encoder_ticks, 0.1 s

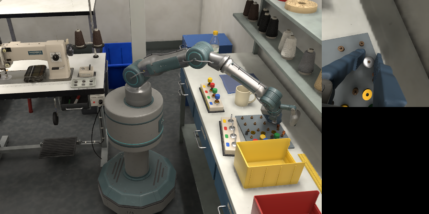R joints 23 56 59 40 62 69, 776 -167 28, 35 47 -81, 90 -41 16, 27. Torso joints 14. Camera 357 -1580 1025, -10 82 -56, 99 12 0
2313,2682,2724,2506,2751,2838,27,14

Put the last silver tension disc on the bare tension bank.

2313,2676,2722,2503,2758,2844,23,14
